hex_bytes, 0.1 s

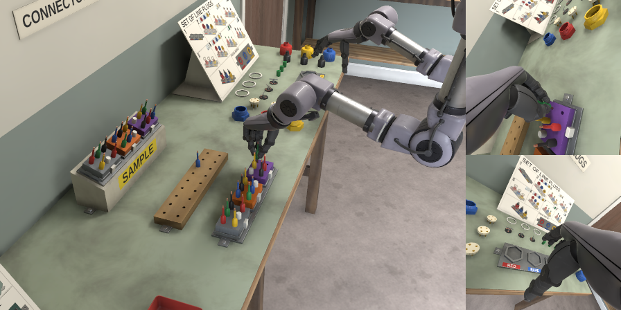R 321 644 1502, -19 97 13, -74 -23 63, 96, tips 15 -12 123, 26 105 124, 5 106 125, -16 106 122, -40 102 103. L 70 724 1083, -18 98 -11, 50 0 -86, 2, tips 15 -40 124, 21 -56 125, 5 -57 125, -12 -43 55, -28 -40 51. Base. Camera 786, 0 56 83, 100 0 0

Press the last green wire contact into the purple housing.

800800800800800800000800800800800800800800800800800800800800800800800800800800800800FFF800800800800800800800800800800800800800800800800800800
